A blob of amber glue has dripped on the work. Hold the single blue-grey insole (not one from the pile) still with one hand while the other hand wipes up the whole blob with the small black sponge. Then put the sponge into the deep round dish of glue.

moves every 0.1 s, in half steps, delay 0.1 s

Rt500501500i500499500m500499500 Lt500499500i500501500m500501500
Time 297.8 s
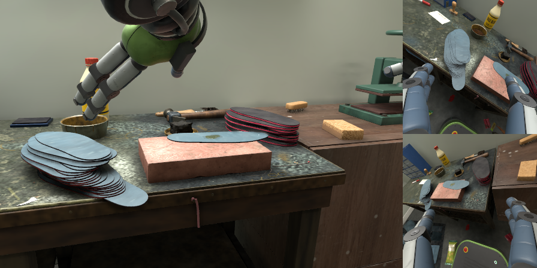C517 R589514382437553557577531556126t500425646i512574647m488574647e618428303 L479514358458562567572477566126t500575645i512426647m488426647e553428293

R487504510501496494500t500509500i500491500m500491500 L502504520496502498500t500491500i500509500m500509500
R467514526503488488500t500512500i500488500m500488500 L506508554490502497500t500488500i500512500m500512500
R446520542502480480500t500511500i500489500m500489500 L510514589485504496500t500489500i500511500m500511500
R433526552503476475500t500510499i500490499m500490499 L515518613481506494500t500489500i500511500m500511500
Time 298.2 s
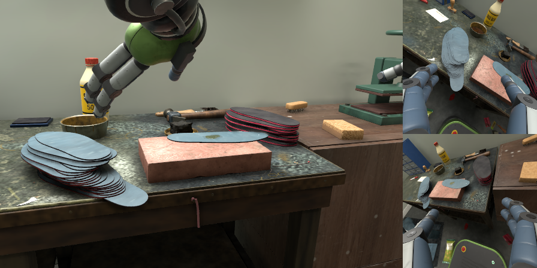C517 R583516386438558553575524562107t500437646i512561647m488561647e624429304 L480516368461567563572480566108t500563646i512438647m488438647e548429287

R426528555503474473500t500511500i500489500m500489500 L516520625479506494500t500489500i500511500m500511500
R424528557503472472500t500511500i500489500m500489500 L517520629479506492500t500492500i500506500m500506500
R424528557503472472500t500512500i500488500m500488500 L517520631479506492500t500492501i500506501m500506501
R424528557503472472500t500511500i500489500m500489500 L517520631479506492500t500498500i500503500m500503500
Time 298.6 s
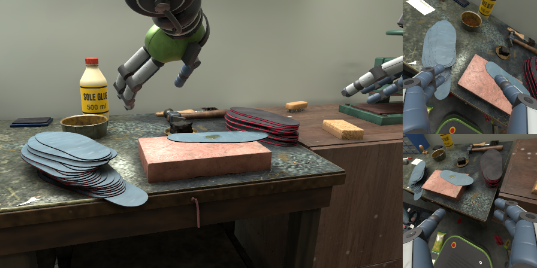C517 R571521395440566545568512573084t500449646i512550647m488550647e631432317 L482520387465575556574485566090t500554646i512446647m488446647e532432287

R424528555503474472500t500511500i500489500m500489500 L517520631477506493500t500493500i500506500m500506500
R426526555503474472500t500511500i500488500m500488500 L519520629477508493500t500481499i500515500m500515500
R427526552503474473500t500512500i500488500m500488500 L516518621479506492500t500497500i500502500m500502500
R431524550503474473500t500512500i500488500m500488500 L516516609481506494500t500505499i500497499m500497499
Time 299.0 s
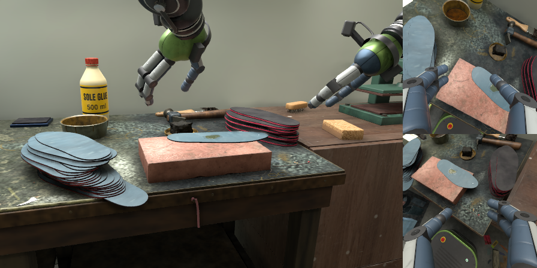C517 R558527405445575537556500583057t500462646i512536647m488536647e626433335 L485524410470583546576491565067t500541646i512457647m488457647e519433306

R448518538504480479500t500512500i500488500m500488500 L511510579487504495500i500493499m500493499
R472508519t500513500i500488500m500488500 L507504542
Rt500505499i500496499m500496499 L503500512498502498500t500502500
Rt500515495i500488497m500488497
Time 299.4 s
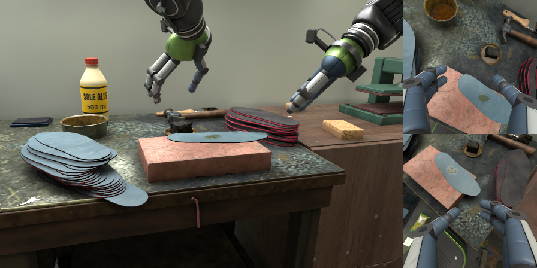C517 R551529410449579534549494587031t500476646i512524647m488524647e621432345 L486526421473587542577493564084t500551645i512450646m488450646e515432318

Rt500504499i500497499m500497499
Rt500512497i500490498m500490498
Rt500496502i500502501m500502501
Rt500504499i500496499m500496499
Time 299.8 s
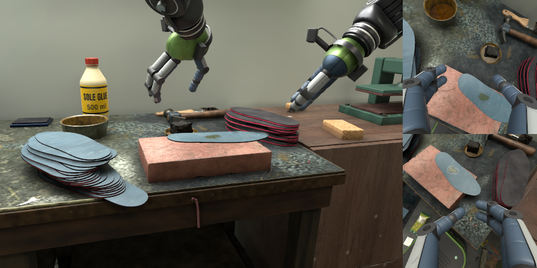C517 R551529410449579534549494587015t500485643i512517645m488517645e621432345 L487525420473587542577493564084t500551645i512450646m488450646e515432318

Rt500494503i500503502m500503502
Rt500496501
Re502510496 L502496496e503512494
Re505518491 Le503518490
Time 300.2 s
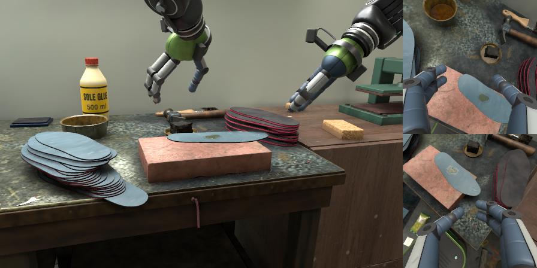C517 R551529410449579534549494587022t500480645i512519647m488519647e621432345 L487525420473587542577493564084t500551645i512450646m488450646e515432318

Ri500501500m500501500e507524489 Le505524487
Re507526487 Le505526489
R500498500e507528487 Le505528487
Re508532485 Le506532485
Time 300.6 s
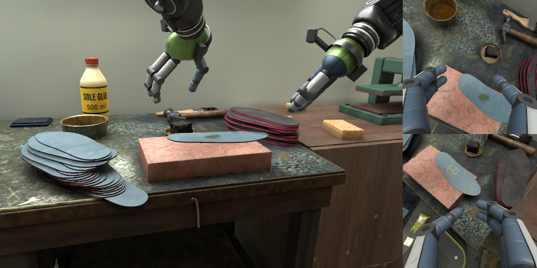C517 R551529410449579534549494587024t500479645i512520647m488520647e622437342 L487525420473587542577493564084t500551645i512450646m488450646e516436315

Re508536483 Le506536485
Re510540483 Le506540483
Re510542483 Le506542485
Re510546481 Le506546485
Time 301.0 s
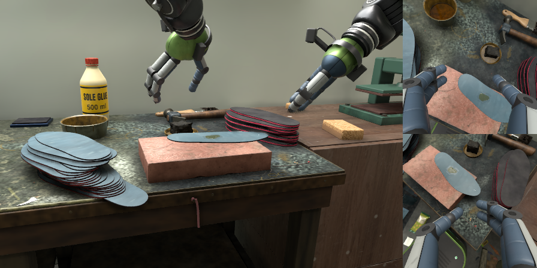C517 R551529410449579534549494587024t500479645i512520647m488520647e624444339 L487525420473587542577493564084t500551645i512450646m488450646e517443312

R500496500e510548483 Le506548485
Re510550483 Le506550485
Re508550483 L502496500e505550487
Re508550485 Le505550487
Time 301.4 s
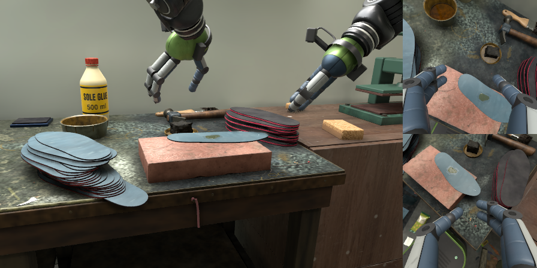C517 R551529410449579534549494587024t500479645i512520647m488520647e626452335 L487525420473587542577493564084t500551645i512450646m488450646e518452309

Re507550487 Le505550489
Re507550487 Le503550492
Re505550489 Le503550492
Re505550491 Le503550494
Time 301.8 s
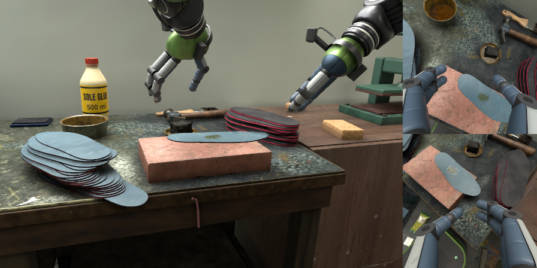C517 R551529410449579534549494587024t500479645i512520647m488520647e627461333 L487525420473587542577493564084t500551645i512450646m488450646e519461307

Re505550491 Le501550494
Re503550494 Le502550496
Re503550494 Le502550498
Re502550496 Le500550498
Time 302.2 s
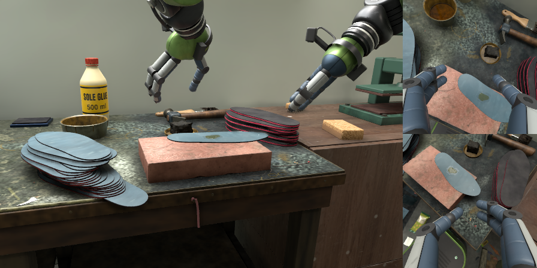C517 R551529410449579534549494587024t500479645i512520647m488520647e628470331 L487525420473587542577493564084t500551645i512450646m488450646e520470306

Re502550496 Le500550500
Re502550498 Le500550502
R502500498e500550498 Le498550502
Re500550500 Le498550504
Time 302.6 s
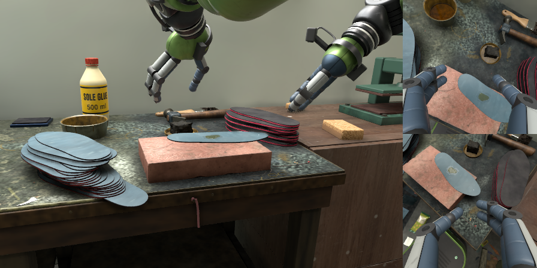C517 R551529410449579534549494587024t500479645i512520647m488520647e629479330 L487525420473587542577493564084t500551645i512450646m488450646e520478305

Re500550502 Le498550504
Re498550502 L500500498e499550506
Re498550504 Le497550506
Re496550504 Le497550508
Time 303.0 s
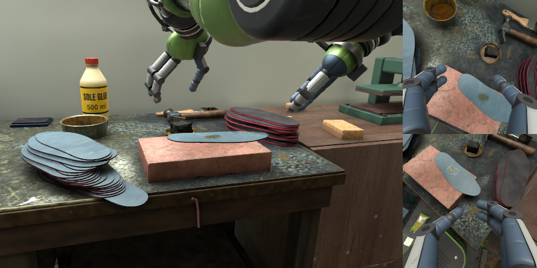C517 R551529410449579534549494587024t500479645i512520647m488520647e629487330 L487525420473587542577493564084t500551645i512450646m488450646e520487306

Re497550506 Le497550510
Re497544506 Le497544510
Re497538506 Le497536508
Re497530506 Le497530508
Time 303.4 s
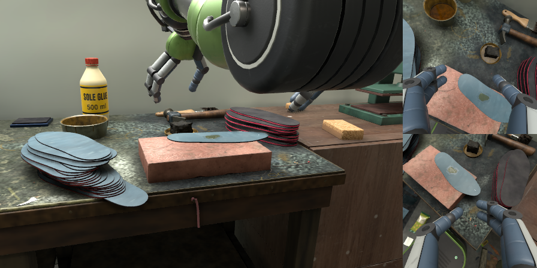C517 R551529410449579534549494587024t500479645i512520647m488520647e628496331 L487525420473587542577493564084t500551645i512450646m488450646e519495307

Re497526506 Le497524508
Re497522506 Le497520506
R500502498
Re498514504 Le499514506
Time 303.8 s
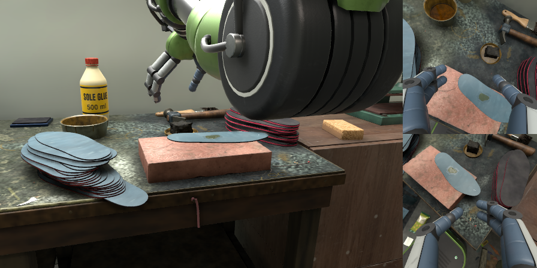C517 R551529410449579534549494587024t500479645i512520647m488520647e628500331 L487525420473587542577493564084t500551645i512450646m488450646e519499308

hold
hold
L500500500
hold
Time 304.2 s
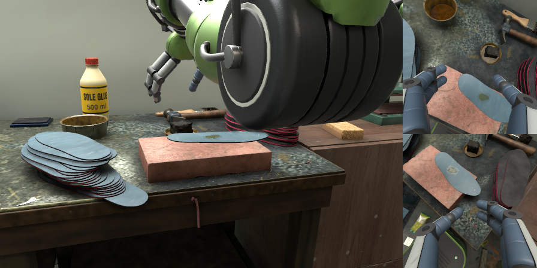C517 R551529410449579534549494587024t500479645i512520647m488520647e628501331 L487525420473587542577493564084t500551645i512450646m488450646e519500308

hold
hold
R480508516501492492500 L506510532494502499500
R455516533502484484500 L509524565489502495500
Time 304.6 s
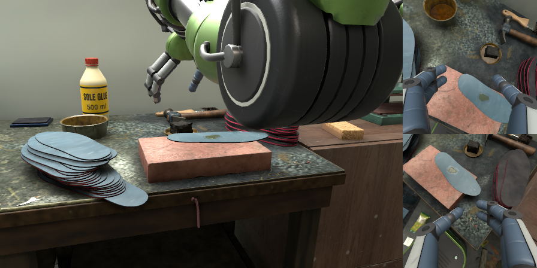C517 R550530410450580534548493588024t500479645i512520647m488520647e627501333 L487526421473587541577494564084t500551645i512450646m488450646e518500309

R435524548501476476500 L513536599483504494500
R427530552501474474500 L515546613481504494500
R429532550503474473500 L515546611483506494500
R433530546503474473500 L515544601485506496500
